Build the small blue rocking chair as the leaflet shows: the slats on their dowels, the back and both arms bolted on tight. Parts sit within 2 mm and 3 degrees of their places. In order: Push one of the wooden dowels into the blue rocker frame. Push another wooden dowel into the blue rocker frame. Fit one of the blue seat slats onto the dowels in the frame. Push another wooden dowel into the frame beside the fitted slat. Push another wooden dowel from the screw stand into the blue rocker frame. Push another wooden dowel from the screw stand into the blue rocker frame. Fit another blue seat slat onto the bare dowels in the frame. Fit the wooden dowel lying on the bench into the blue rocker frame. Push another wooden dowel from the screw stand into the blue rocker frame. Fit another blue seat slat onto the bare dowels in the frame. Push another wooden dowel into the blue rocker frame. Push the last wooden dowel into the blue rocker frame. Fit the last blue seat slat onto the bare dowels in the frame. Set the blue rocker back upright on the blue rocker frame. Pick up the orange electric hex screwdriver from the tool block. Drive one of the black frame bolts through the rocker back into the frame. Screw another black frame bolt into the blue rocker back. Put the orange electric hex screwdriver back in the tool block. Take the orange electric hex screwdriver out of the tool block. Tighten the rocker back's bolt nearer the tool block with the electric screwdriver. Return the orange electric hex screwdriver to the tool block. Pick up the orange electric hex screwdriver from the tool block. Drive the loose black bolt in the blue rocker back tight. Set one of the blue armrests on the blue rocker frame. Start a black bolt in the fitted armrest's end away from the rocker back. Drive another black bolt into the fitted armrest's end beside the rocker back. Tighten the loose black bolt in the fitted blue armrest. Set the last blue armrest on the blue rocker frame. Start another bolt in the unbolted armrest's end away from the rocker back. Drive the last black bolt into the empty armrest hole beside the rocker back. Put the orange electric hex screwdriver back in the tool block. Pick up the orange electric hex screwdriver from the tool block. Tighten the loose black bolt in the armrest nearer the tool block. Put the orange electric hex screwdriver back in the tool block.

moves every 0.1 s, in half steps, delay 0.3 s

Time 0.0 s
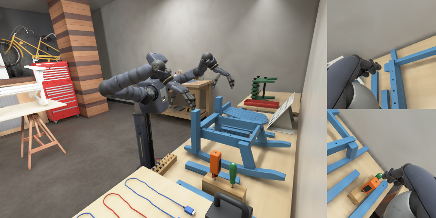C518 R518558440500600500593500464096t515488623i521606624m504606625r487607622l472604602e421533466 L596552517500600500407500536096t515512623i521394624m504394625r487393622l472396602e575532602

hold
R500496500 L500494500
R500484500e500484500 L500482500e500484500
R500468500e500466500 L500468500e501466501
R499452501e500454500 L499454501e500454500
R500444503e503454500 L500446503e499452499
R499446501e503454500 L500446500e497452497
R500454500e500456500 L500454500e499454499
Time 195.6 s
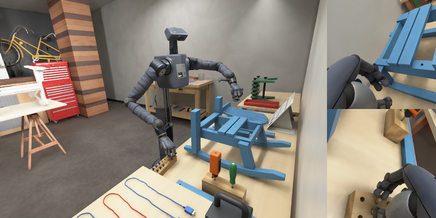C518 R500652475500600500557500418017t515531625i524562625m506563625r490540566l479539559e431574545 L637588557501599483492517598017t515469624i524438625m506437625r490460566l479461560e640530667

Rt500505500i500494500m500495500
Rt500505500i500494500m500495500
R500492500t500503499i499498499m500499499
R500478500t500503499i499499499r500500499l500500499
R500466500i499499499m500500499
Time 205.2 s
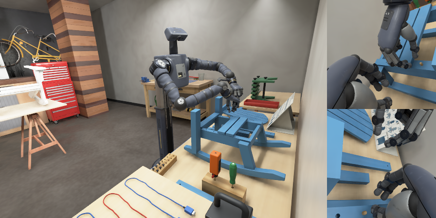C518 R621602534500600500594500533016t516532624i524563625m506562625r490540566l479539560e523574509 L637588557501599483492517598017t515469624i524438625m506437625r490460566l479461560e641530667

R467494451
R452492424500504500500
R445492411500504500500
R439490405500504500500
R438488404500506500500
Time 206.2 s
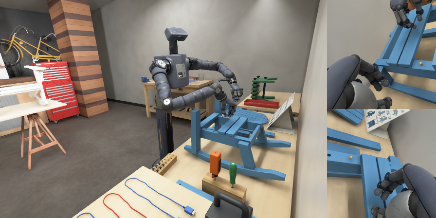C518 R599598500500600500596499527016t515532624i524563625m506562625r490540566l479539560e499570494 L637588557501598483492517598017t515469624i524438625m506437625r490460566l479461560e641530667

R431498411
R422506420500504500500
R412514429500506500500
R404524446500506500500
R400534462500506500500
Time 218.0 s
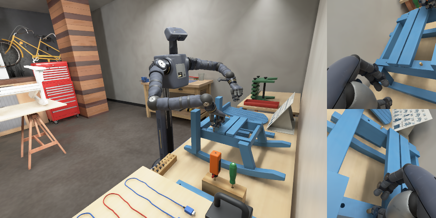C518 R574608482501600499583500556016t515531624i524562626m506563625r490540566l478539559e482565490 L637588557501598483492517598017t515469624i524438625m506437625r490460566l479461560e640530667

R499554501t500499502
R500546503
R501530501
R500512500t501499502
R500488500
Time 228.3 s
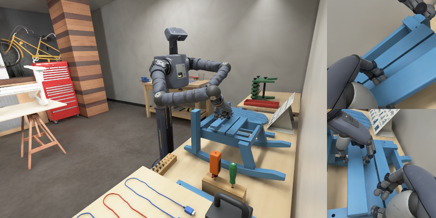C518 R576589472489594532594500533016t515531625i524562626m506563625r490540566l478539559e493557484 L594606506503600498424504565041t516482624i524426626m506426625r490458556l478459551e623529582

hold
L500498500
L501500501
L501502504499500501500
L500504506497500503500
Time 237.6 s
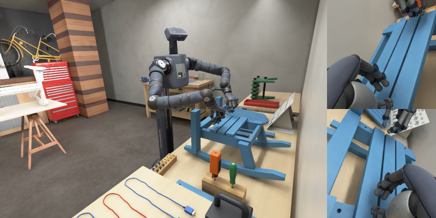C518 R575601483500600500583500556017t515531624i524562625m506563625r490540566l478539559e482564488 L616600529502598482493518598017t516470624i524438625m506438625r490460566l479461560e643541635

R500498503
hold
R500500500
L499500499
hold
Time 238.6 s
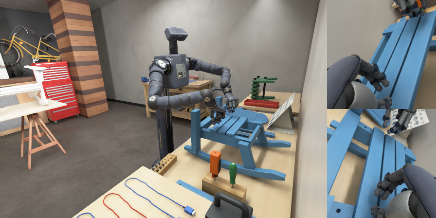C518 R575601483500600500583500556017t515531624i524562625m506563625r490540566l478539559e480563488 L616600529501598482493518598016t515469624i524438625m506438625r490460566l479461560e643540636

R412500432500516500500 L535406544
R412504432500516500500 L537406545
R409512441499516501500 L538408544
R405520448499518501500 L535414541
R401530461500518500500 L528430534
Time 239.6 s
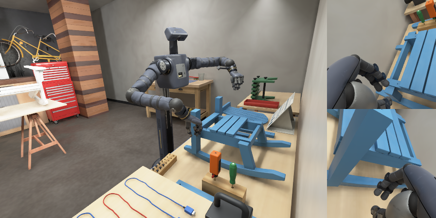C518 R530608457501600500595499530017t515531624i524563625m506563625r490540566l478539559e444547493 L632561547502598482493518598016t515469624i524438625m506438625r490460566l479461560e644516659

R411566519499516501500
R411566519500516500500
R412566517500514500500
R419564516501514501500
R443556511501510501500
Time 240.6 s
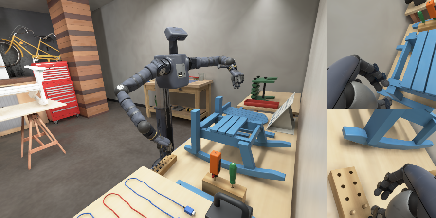C518 R491640462501600500600499507017t515531624i524563625m506563625r490540566l478539559e428547509 L632560548502598482493518598016t515469624i524438625m506438625r490460566l479461560e644515659

R500518500
R501536499
R504542499
R503538500
R500534500e514526500
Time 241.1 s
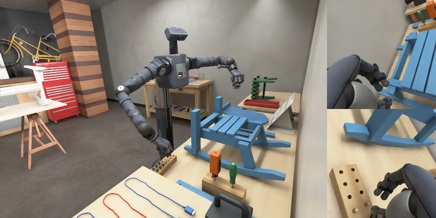C518 R491643462500600500600500507017t515531624i524563625m506563625r490540566l478539559e430551510 L632560548502598482493518598016t515469624i524438625m506438625r490460566l479461560e644515659

R499526501
R500514500 L500500500
hold
hold
hold
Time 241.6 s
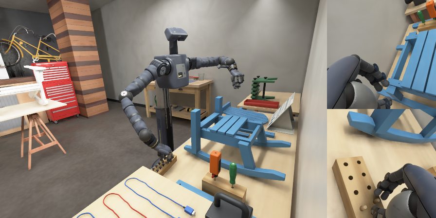C518 R491651462500600500600500507017t515531624i524563625m506563625r490540566l478539559e433557510 L632560548502598482493518598016t515469624i524438625m506438625r490460566l479461560e644516659

Rt500504500i500495500m500496500
hold
Rt500504500i500495500m500496500
Rt499504500i500495500m500495500
Rt499504500i500495500
Rt500504500i500495500m500495500
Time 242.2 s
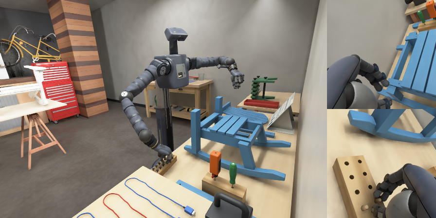C518 R491652462500600500600500507009t516535624i524558625m506559625r490540566l478539559e433557510 L632561547502598482493518598016t515469624i524438625m506438625r490460566l479461560e644516659

Rt500504500i500495500m500495500
Rt500501500m500495500
Rt500502499i500499499m500500499
Rr500500499l501500499
R500494500t500502499r500500498
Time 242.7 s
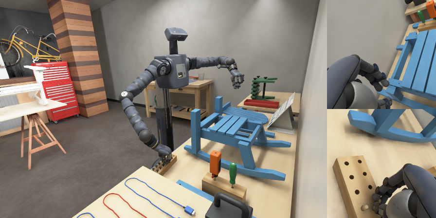C518 R491652462500600500600500507000t515538625i524552626m506553626r490540566l478539559e433557510 L632561547502598482493518598016t515469624i524438625m506438625r490460566l479461560e644516659

R500480500l500500498
R500466500i499499500m500499500
R500458500
R508452500
R523442500500498500500
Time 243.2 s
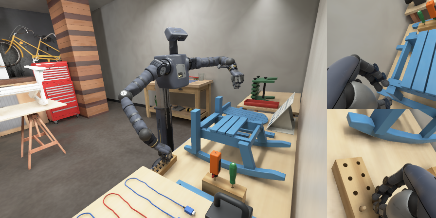C518 R491648462500600500600500507000t515539624i524553625m506555625r490540564l479539558e431554510 L632561547502598482493518598016t515469624i524438625m506438625r490460566l479461560e644516659

R542434500500496500500e497450472
R564430498501496499500e508448460
R579428497501496499500
R583426498500494500500
R583426498
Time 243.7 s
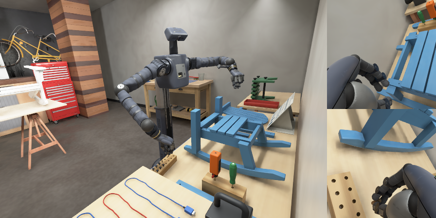C518 R500632462500600500600500509000t515538624i524553626m506554625r490540564l478539557e430542504 L632560547502598482493518598016t515469624i524438625m506438625r490460566l479461560e644515659

R581426498500496500500
R582426500501496499500
R583428501501494499500
R585432508500494500500
R589438515500496500500
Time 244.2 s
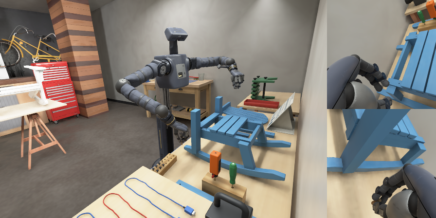C518 R522613462500600500599500513000t515538624i524553626m506554625r490540564l478539557e436537495 L632561547502598482493518598016t515469624i524438625m506438625r490460566l479461560e644516659

R591446525499496499500
R592454538500494497500
R591464548501494499500
R589476558500494500500
R586486566
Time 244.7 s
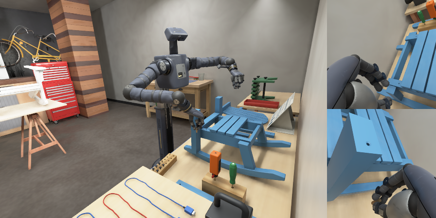C518 R545597467500600500598500518000t515538624i524553626m506554625r490540564l478539557e449548490 L632561547502598482493518598016t515469624i524438625m506438625r490460566l479461560e644516659

R584494572500496500500
R581498575500494500500
R581500575
R578500575500496500500
R575502578501494499500
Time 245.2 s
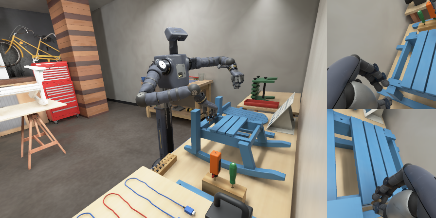C518 R568594484500600500597500523000t515538624i524553626m506554625r490540564l478539557e468559488 L632561547502598482493518598016t515469624i524438625m506438625r490460566l479461560e644516659

R571504582500494497500
R568508585499496499500
R564510589500496500500
R558514592500496500500
R551516596500494500500
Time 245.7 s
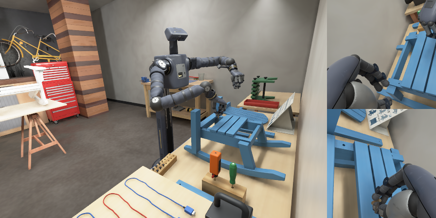C518 R588595505500600500596500527000t515538624i524553626m506554625r490540564l478539557e489568491 L633561547502598482493518598016t515469624i524438625m506438625r490460566l479461560e644516659

R547518598
R544518598501496499500
R541520595500496497500
R533526575499496499500
R520536542
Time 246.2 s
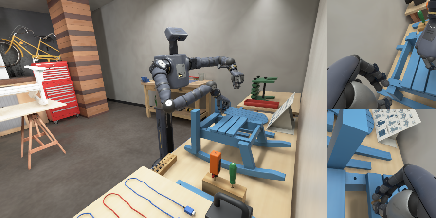C518 R602599531500600500595500531000t515538624i524553626m506554625r490540564l478539557e507575501 L633561547502598482493518598016t515469624i524438625m506438625r490460566l479461560e644516659

R507534516
R500518503
hold
hold
hold
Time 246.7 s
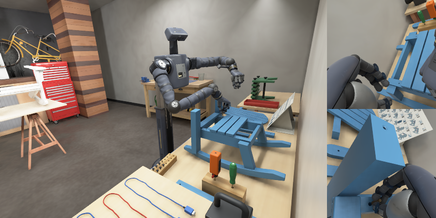C518 R607606541500600499595500533000t515538624i524553626m506554625r490540564l478539557e512579507 L633561547502598482493518598016t515469624i524438625m506438625r490460566l479461560e644516659

R500504500
R499510501
R499510501
R500508500
R500506500
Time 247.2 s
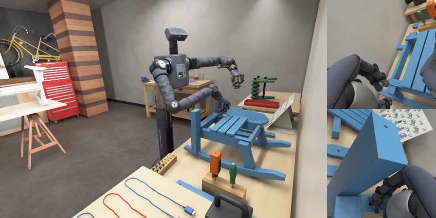C518 R607607542500600499595500533000t515538624i524553626m506554625r490540564l478539557e512579507 L633561548502598482493518598016t515469624i524438625m506438625r490460566l479461560e644516659

R500506500
R500504500
R500504500
R500504500t500501500
hold
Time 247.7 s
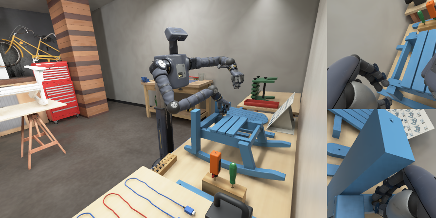C518 R607609541500600499595500533000t515538624i524553626m506554625r490540564l478539557e511579508 L633561548502598482493518598016t515469624i524438625m506438625r490460566l479461560e644516659

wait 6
Rt500501500
Rt500501500i500501500
Rt500498500i500502500m500502500
Rt500497500i500503500m500503500
Rt500495500i500504500m500505500
Rt500494500i500509500m500507500r500500501l500500501
Rt500496500i500507500
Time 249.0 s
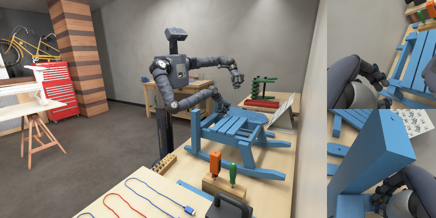C518 R607609541500600499595500533003t515537624i524554626m506555625r490540564l478539557e511579508 L633561547502598482493518598016t515469624i524438625m506438625r490460566l479461560e644516659

Rr500500502l500500502
R501500499l501500501
hold
R500492500
R499476501
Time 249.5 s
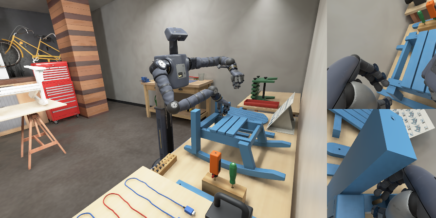C518 R607609541500600499595500533016t515531624i523562625m506563625r490540565l478539559e511579508 L633561547502598482493518598016t515469624i524438625m506438625r490460566l479461560e644516659

R501470501501500496500
R507476501506500489500
R510486501507500484500
R513490501507500482500
R511496503506500483500
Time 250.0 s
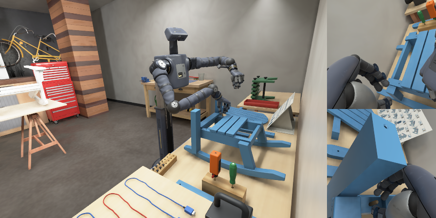C518 R607605542503600500595498533017t515531624i523562626m506563625r490540566l479539559e511579507 L633561548502598482493518598016t515469624i524438625m506438625r490460566l479461560e644516659

R508502503504500487500
R504506501
R501512501
R500516500
R500522500
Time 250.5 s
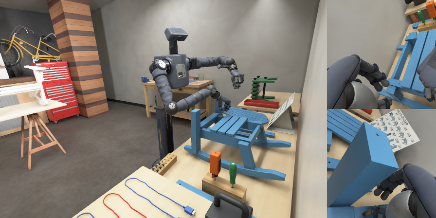C518 R611603542516599505593483532017t515531624i523562626m506563625r490540566l479539559e508581508 L632561547502598482493518598016t515469624i524438625m506438625r490460566l479461560e644516659

R500530500
R500536500
R500542500
R503548500t501499500
R503554500t501498501
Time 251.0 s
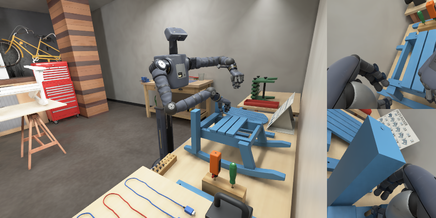C518 R611606542517598505593482532016t515532624i523562626m506563625r490540566l479539559e507582509 L632560548502598482493518598016t515469624i524438625m506438625r490460566l479461560e644515659

R503560500
R503560500
Rt501497502
R504544501t501496503
R507528501501500501500t501495503
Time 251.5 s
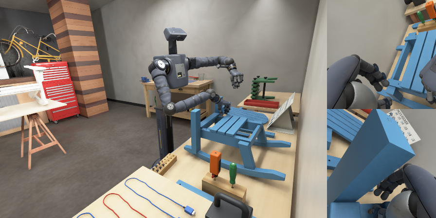C518 R610609542517598505593482532015t515533623i523562626m506563625r490540566l479539559e506582509 L631560548502598482493518598016t515469624i524438625m506438625r490460566l479461560e644516659

R507506501t501493503
R504484501
R501466501t501495502
R499456501t500499500
R496468499t500502499 L494498500
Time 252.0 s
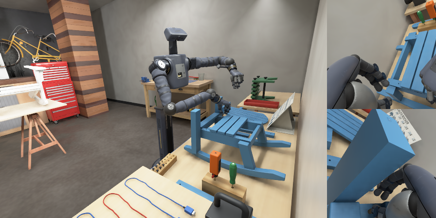C518 R611609542516599505593483532017t515531625i523562626m506563625r490540566l479539559e507582509 L632561548502598482493518598016t515469624i524438625m506438625r490460566l479461560e644516659

R499486499t499503498
hold
hold
hold
R494496475500494500500
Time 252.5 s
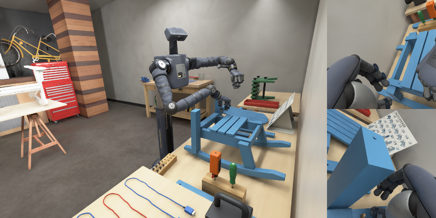C518 R611602542517598506593482532018t515530625i523562626m506563625r490540566l479539559e508581508 L632560547502598482493518598016t515469624i524438625m506438625r490460566l479461560e644516659

R489492446499488501500
R487490417499484501500 L500500500
R484490402499482501500
R483488393499482501500
R481488394497480503500
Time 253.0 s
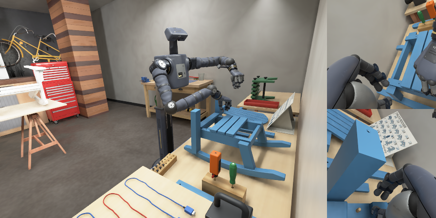C518 R609601535516599506591483538017t515531624i523562626m506563625r490540566l479539559e505576501 L632560548502598482493518598016t515469624i524438625m506438625r490460566l479461560e644516659

R481488394497480503500
R481488394497480500500
R477488393497478500500
R472488395497478503500
R460488401497478503500
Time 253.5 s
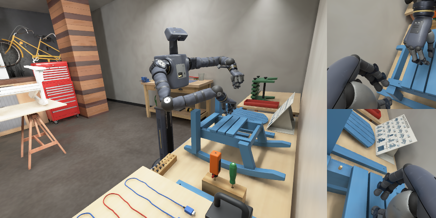C518 R605598507513599506583486553017t515531624i523562626m506563625r490540566l479539559e502566491 L632561548502598482493518598016t515469624i524438625m506438625r490460566l479461560e644516659

R448492408497476503500
R433494417496476501500
R422494428496476501500
R412496441497478503500
R405498451497478503500
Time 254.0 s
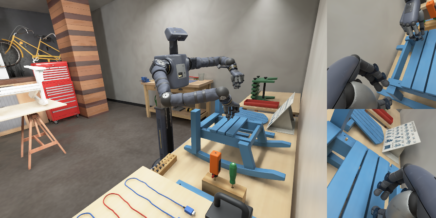C518 R594595481510599507571488570017t515531624i523562626m506563625r490540566l479539559e501558485 L632561548502598482493518598016t515469624i524438625m506438625r490460566l479461560e644516659

R400500459497480503500
R398500463497480503500
R398502466497480503500
R398502466497478503500
R397510470497478503500
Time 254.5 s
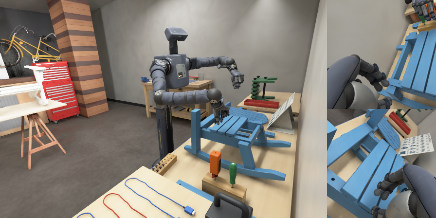C518 R569594467508600506556491583017t515531624i523562626m506563625r490540566l479539559e487554482 L632561547502598482493518598016t515469624i524438625m506438625r490460566l479461560e644516659

R395518475497478503500
R397526482497478503500
R400534490497478503500e443484506
R404546497499478504500
R407554503499478501500
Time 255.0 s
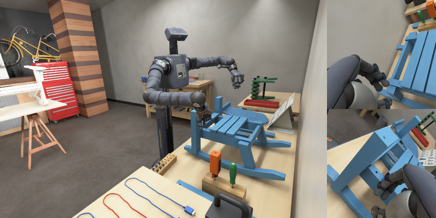C518 R542597459506600504538494592017t515531624i523562626m506563625r490540566l479539559e472550482 L632561547502598482493518598016t515469624i524438625m506438625r490460566l479461560e644516659

R412560509499478501500
R415564514497480503500
R418568517497480503500
R418570517497480503500
R419570519497480503500
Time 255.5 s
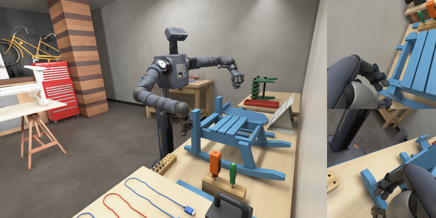C518 R517610459503600503519496598017t515531624i523562626m506563625r490540566l479539559e459548486 L632561547502598482493518598016t515469624i524438625m506438625r490460566l479461560e644516659

R419570519497480503500
R421568517499480501500
R426564514499482501500
R451558513499488501500
R475548506499494501500
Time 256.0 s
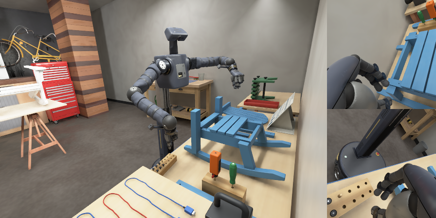C518 R495629464501600501501499600017t515531624i523562626m506563625r490540566l479539559e450548490 L632561548502598482493518598016t515469624i524438625m506438625r490460566l479461560e644516659

R492528503
hold
hold
hold
hold
